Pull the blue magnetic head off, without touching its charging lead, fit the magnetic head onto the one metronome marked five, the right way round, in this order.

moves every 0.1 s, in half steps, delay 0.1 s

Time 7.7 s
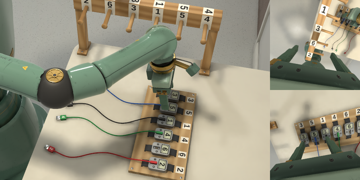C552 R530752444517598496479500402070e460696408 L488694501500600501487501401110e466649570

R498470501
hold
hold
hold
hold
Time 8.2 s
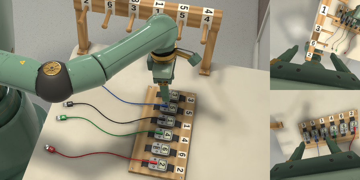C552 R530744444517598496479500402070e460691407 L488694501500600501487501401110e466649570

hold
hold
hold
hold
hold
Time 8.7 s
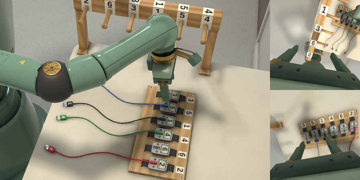C552 R530744444517598496479500402070e460691407 L488694501500600501487501401110e466649570

hold
hold
hold
hold
hold
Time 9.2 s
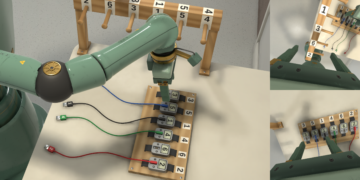C552 R530744444517598496479500402070e460691407 L488694501500600501487501401110e466649570

done
